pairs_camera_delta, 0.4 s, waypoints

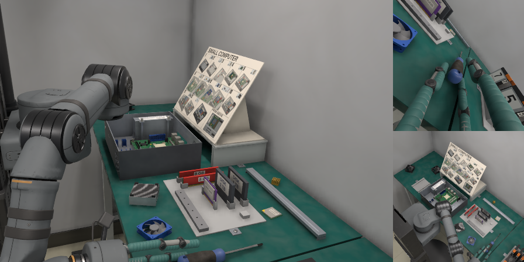R -16 253 646, 86 7 50, 22 -95 -24, 50. Base. Camera 491, 5 -93 -35

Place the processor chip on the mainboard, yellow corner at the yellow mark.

position x=+3 y=-37 z=-13 rotation rx=-1.1 ry=-1.4 rz=+4.0 grip=+1 | base forward=+0 left=+0 turn_left=+0.0
